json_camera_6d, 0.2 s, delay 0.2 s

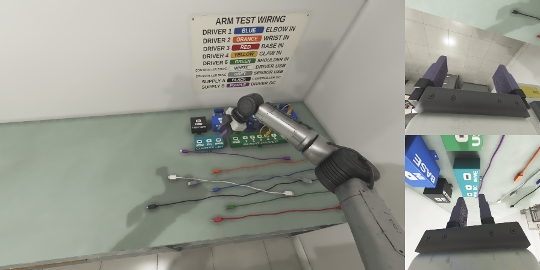R 93 -15 689, -46 55 70, 24 84 -49, 26. L -386 148 205, 0 62 79, 98 -14 11, 94. Base. Head -10 52. Camera 1471, 0 -62 -79
{"right": {"position": [0.093, -0.015, 0.689], "rotation": [0.854, 0.058, 0.516, 0.241, 0.835, -0.494], "gripper": 0.026}, "left": {"position": [-0.386, 0.148, 0.205], "rotation": [-0.174, -0.775, 0.608, 0.985, -0.136, 0.107], "gripper": 0.094}, "base": [0.000, 0.000, 0.000], "head": [-0.174, 0.906]}

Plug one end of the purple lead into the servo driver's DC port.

{"right": {"position": [-0.005, 0.019, 0.691], "rotation": [0.819, 0.334, 0.466, 0.026, 0.791, -0.611], "gripper": 0.026}, "left": {"position": [-0.386, 0.148, 0.205], "rotation": [-0.174, -0.775, 0.608, 0.985, -0.137, 0.107], "gripper": 0.094}, "base": [0.000, 0.000, 0.000], "head": [-0.173, 0.906]}
